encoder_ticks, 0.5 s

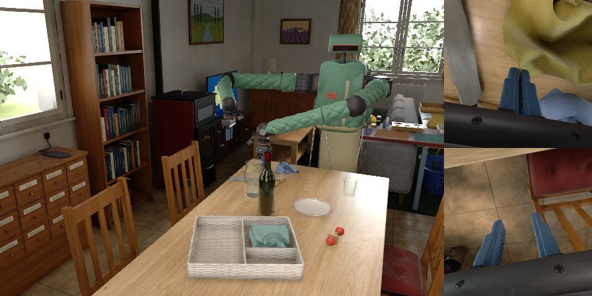R joints 101 82 -110 111 88 -81 -65, 643 -570 194, 0 0 -100, 100 8 0, 36. L joints 88 -6 -109 77 92 -71 -6, 700 -327 71, 0 0 -100, -100 0 0, 2. Torso joints 701. Base. Camera 2655 320 811, -87 -40 -30, -42 91 0
3202,2976,793,3311,3048,1132,1308,36,3046,1974,808,2926,3090,1244,1976,2,701,0,0,2048

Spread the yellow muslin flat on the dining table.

3207,3002,801,3323,3048,1116,1300,36,3096,1985,848,2976,3120,1203,2004,0,703,0,0,2048
